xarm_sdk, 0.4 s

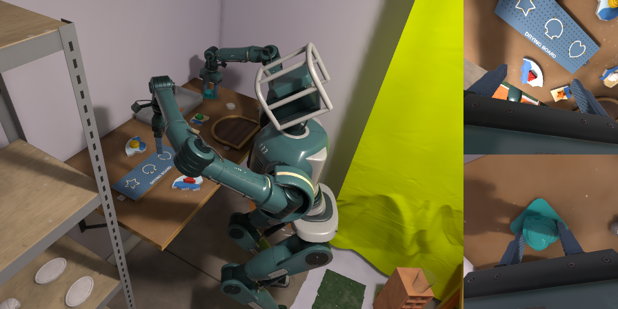R 393 -619 860, 1 -1 -100, -89 46 -1, 55. L 461 21 1022, 0 0 -100, 0 -100 0, 110. Base. Camera 185 950 1765, 3 -77 -64, -99 -10 7
right.set_servo_cartesian([393.3, -619.3, 859.7, -179.4, 0.0, -117.7])
right.set_gripper_position(422)
left.set_servo_cartesian([460.9, 21.1, 1021.7, -180.0, 0.2, 0.0])
left.set_gripper_position(850)
base.move(0.0, 0.0, 0.0)

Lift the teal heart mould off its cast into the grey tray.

right.set_servo_cartesian([399.5, -613.5, 907.1, -179.3, 0.0, -111.1])
right.set_gripper_position(394)
left.set_servo_cartesian([460.8, 21.1, 1021.7, -180.0, 0.2, 0.0])
base.move(0.0, 0.1, 0.0)
